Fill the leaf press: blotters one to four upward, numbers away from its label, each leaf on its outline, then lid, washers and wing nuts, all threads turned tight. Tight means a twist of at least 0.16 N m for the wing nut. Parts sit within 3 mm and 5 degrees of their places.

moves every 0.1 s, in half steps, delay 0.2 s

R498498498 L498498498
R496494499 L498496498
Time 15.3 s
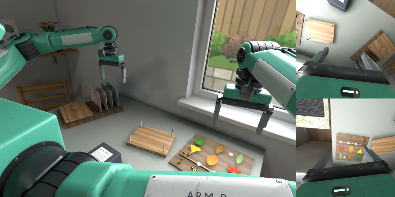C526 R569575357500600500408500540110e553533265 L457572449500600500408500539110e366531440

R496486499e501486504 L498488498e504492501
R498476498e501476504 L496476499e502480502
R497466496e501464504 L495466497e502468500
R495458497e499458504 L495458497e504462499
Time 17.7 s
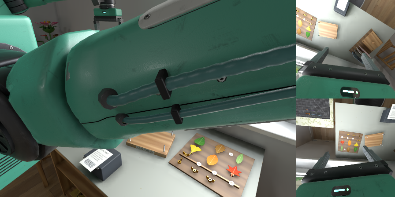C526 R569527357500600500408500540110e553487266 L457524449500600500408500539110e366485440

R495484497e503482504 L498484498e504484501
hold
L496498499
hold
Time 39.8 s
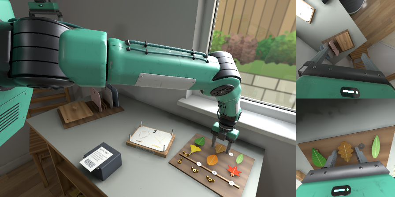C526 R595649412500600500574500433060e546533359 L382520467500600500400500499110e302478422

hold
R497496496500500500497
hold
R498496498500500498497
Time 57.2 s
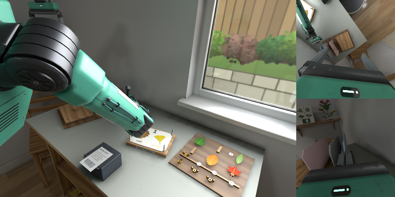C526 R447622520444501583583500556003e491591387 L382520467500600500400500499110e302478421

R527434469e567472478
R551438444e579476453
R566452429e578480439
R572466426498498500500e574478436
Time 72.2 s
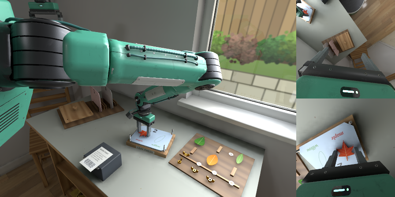C526 R498644436500600501424500565056e541535373 L382520467500600500400500499110e302479422

hold
hold
hold
R509476494502514498500
R524454489502530498497
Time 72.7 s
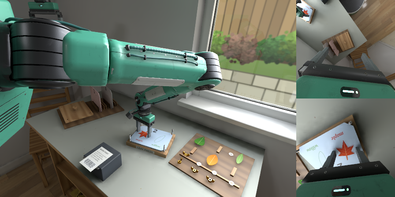C526 R498644436500600500424500565065e541535373 L382520467500600500400500499110e302479422

R549450481500550500500
R572456473500566502497
R588464468500574500500
R593474465500576500497
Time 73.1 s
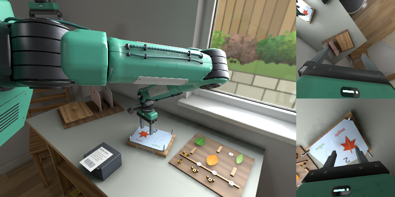C526 R504637434501600501440500580062e544532366 L382520467500600500400500499110e302479422

R595480464500576500500
R595484464500576500497
R595488466500576500500
R597490464500574500497
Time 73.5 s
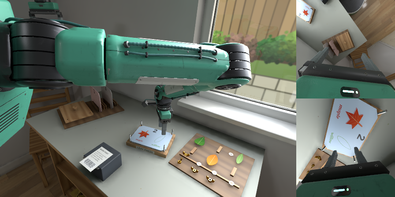C526 R524631426501600501493499600057e549526351 L382520467500600500400500499110e302479422

R597492464500574500500
R597496464500576498497
R597498464500576498500
R597498464500576500497
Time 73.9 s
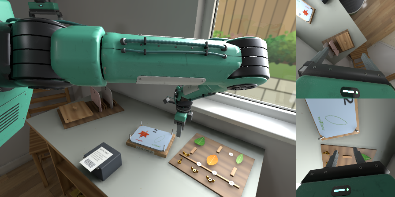C526 R546629418500600501549499587051e550522341 L382520467500600500400500499110e302479422

R595500464500574500500
R595502466500574500497
R597506464500576498500
R595508464500576498497
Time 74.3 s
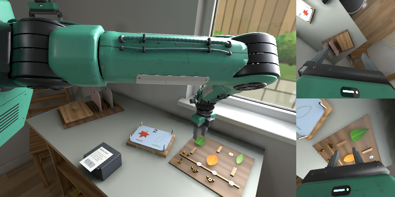C526 R568629411500600500589500545045e551520336 L382520467500600500400500499110e302479422

R595512464500576500500
R595516466500574500497
R592522467500572498500e496528545
R586524468500570498500e492534554
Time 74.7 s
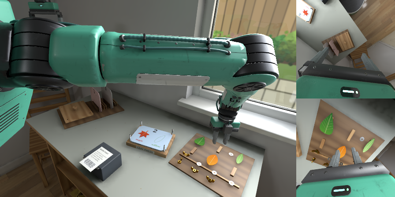C526 R590632403500600500599500488039e551521338 L382520467500600500400500499110e302479422

R567520478500556498500
R545518482500540498500
R522508488500520498500
R505500493500506498500
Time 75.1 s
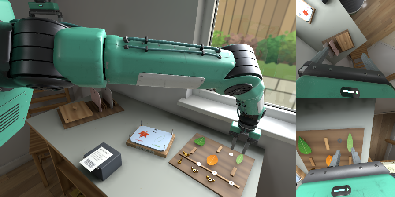C526 R608637396500600500581500441036e549528348 L382520467500600500400500499110e302479422

hold
R496496499
hold
hold
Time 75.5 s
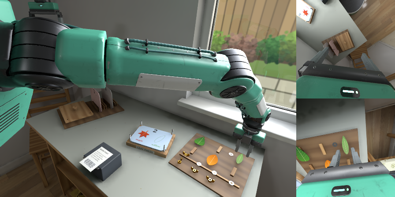C526 R612638395500600500575500433036e549530350 L382520467500600500400500499110e302479421

R498516498
R497532496
R495532497
R495526497
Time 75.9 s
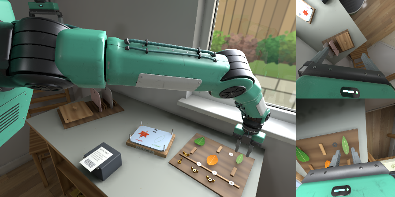C526 R612640395501600500575500433036e548531351 L382520467500600500400500499110e302479422

R497520496
R498518498
R498508498
hold
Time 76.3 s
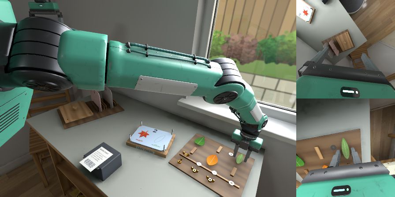C526 R611647395501600500575500434036e547537355 L382520467500600500400500499110e302479422

R497496496
R497496496500500500497
R497496496500500500496
hold
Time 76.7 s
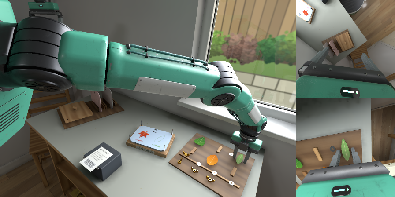C526 R612648395501600500575500434036e546539356 L382520467500600500400500499110e302479421

R498496498500500500497
hold
R496496499500500500497
hold
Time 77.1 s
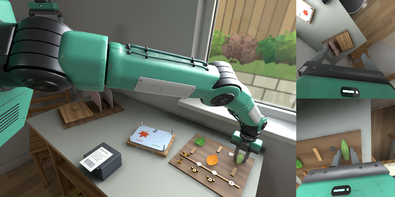C526 R612648395500600500575500434029e546539356 L382520467500600500400500499110e302479421

R497496496502500500497
hold
hold
hold
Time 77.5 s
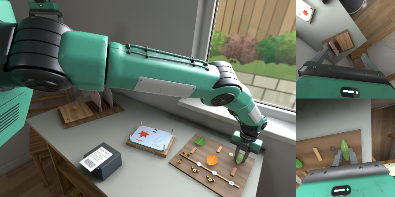C526 R612648395500600501575500434024e546539355 L382520467500600500400500499110e302479421

hold
hold
hold
R496496501
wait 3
R490472500
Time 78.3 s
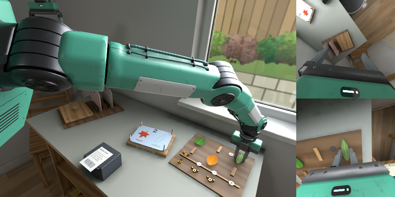C526 R611648395500600501575500434024e546539356 L382520467500600500400500499110e302479421

R478448504
R449444511500502500500
R418452521500504500500
R403462528500504500500
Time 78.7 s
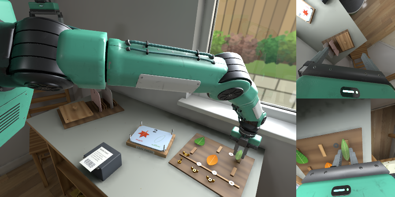C526 R608642396501600501575500433024e548532351 L382520467500600500400500499110e302479421

R401472528500504500500
R400478531500504500500
R399480529500506502500
R399482529500506502500
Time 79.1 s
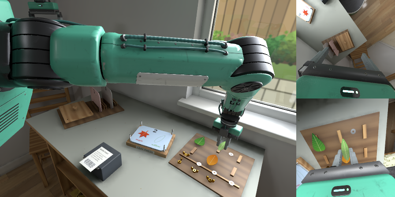C526 R588635403501600501573500431024e551522340 L382520467500600500400500499110e302479421

R399484529
R398486529500504500500
R398490529500506500500
R398494529
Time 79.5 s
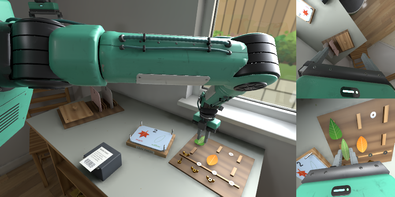C526 R566632410501600501570500429024e551520337 L382520467500600500400500499110e302479422

R399496529500504502500
R399500529500504502500
R399506529498504500500
R401512528500504500500e492516558
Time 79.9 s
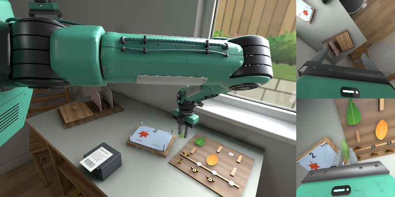C526 R544631417500600501567501426024e551521340 L382520467500600500400500499110e302479422

R405518527500504502500e489516561
R425520524500504502500
R447522512
R472512505
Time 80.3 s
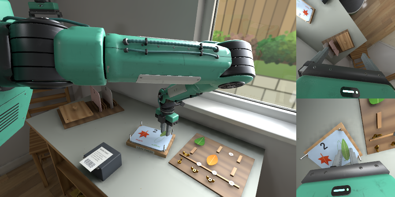C526 R523635424500600501565501424024e549525351 L382520467500600500400500499110e302478422

R490502500
hold
hold
hold
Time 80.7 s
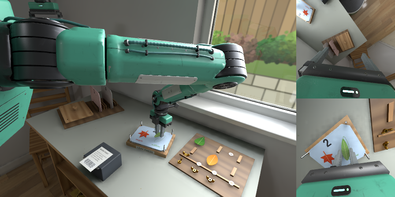C526 R518638426499600501565501424024e548527356 L382520467500600500400500499110e302478422

hold
hold
R499498496
hold
hold
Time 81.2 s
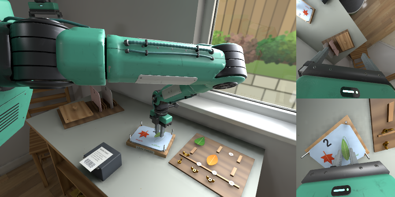C526 R518638426499600501565501424024e548527356 L382520467500600500400500499110e302478422

hold
R500514498
R500530498
R500530498
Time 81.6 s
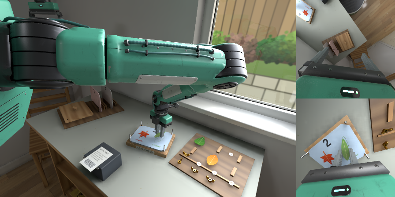C526 R519638426499600501565501424024e548527356 L382520467500600500400500499110e302478422

R500520500
hold
R498500498500500500509
hold
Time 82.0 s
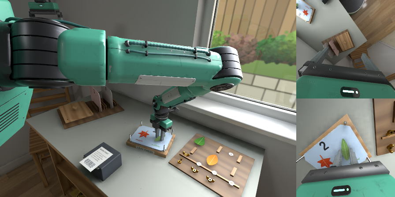C526 R519644426499600500565501424024e547530359 L382520467500600500400500499110e302478422

hold
hold
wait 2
R479480508502488510500
R457464522506476521500
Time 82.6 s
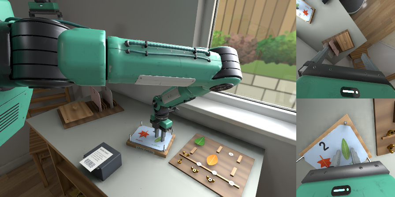C526 R519644426499600500565501424033e547530359 L382520467500600500400500499110e302478422

R432464537512464534500
R407470549518452543500
R397474559528448544500
R396476564537450544497
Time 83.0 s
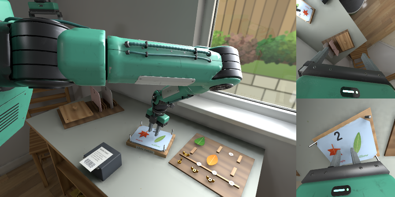C526 R508638432479598505578519440033e547529359 L382520466500600500400500499110e302478422

R397478561544454541500
R397476561552460537500
R400476563559464532500
R402478565564470527500
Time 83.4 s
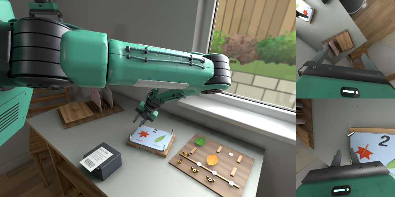C526 R485634447447583517581556482030e544535364 L382520467500600500400500499110e302478422

R400478565569476522500
R402478567572484517500
R404480566575490511500
R404480566576498506500
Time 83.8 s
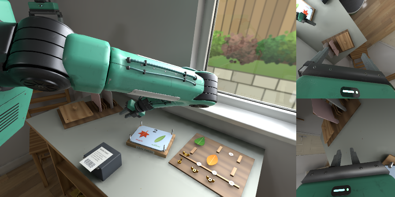C526 R464629462428558538569566529030e539548368 L382520467500600500400500499110e302478422

R407478568575506500500
R411478567574514495500
R415480568573520487500
R421484567568526483500e343638478
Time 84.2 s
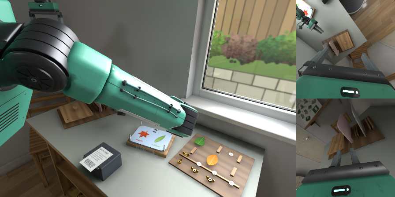C526 R444625477427528562567541561030e527574365 L382520467500600500400500499110e302478421

R437486556554526484500e349606485
R455492541538522487500
R477494520521512492500
R492498503
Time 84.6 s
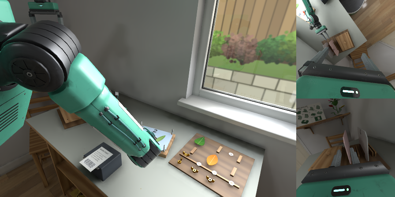C526 R429622491440504580580505559030e497601361 L382520467500600500400500499110e302478422

hold
hold
hold
hold
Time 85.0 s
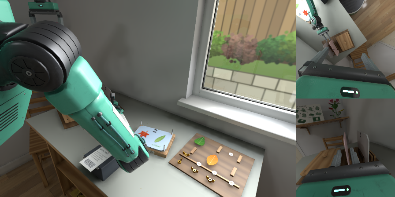C526 R428622493443501582582500557030e487606360 L382520467500600500400500499110e302478422

hold
R489498508
R481498520
R476498527
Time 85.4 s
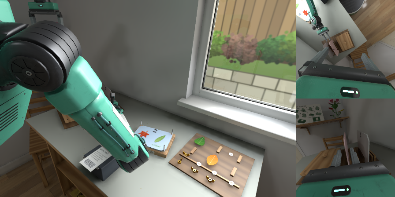C526 R428622493443501582582500557030e487606360 L382520467500600500400500499110e302478422

R477500529498500500500
R478498526
R484496521
R490496510
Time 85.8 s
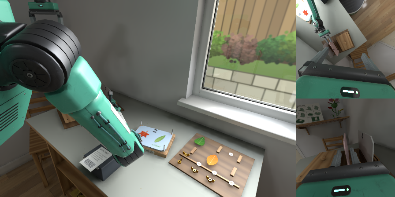C526 R423623499443501582582500557030e483606366 L382520467500600500400500499110e302478422

hold
R500498498
R500498498500500500471
hold
hold
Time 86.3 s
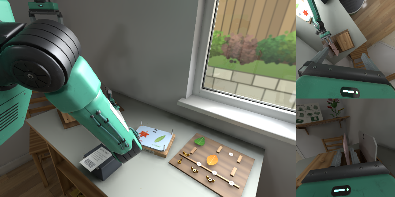C526 R421622502443501582582500557030e481606369 L382520467500600500400500499110e302478422

hold
hold
hold
R499472496
R503444493498498502500
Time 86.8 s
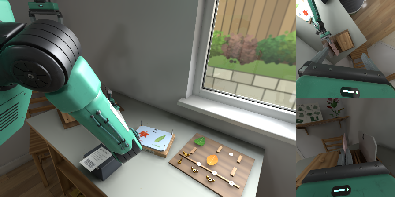C526 R421622502443501582582500557003e481606369 L382520467500600500400500499110e302478422

R527434479484492515500
R554444460471486528500
R572458446459480534500
R583470442455482535500
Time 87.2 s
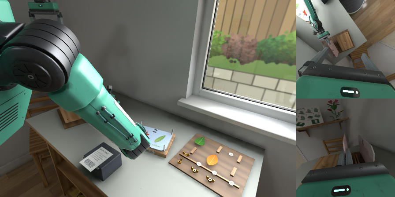C526 R424613500443503582582506557003e492600370 L382520467500600500400500499110e302478422

R587478441453484533500
R585482442453484531500
R587484441450486529500
R587486439448488528500
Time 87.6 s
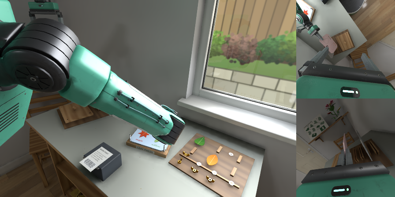C526 R441606488431511572568545558003e520581367 L382520467500600500400500499110e302478422

R587488439448490526500e562408481
R587492439448492526500
R587494441447492524500
R589496441445492520500
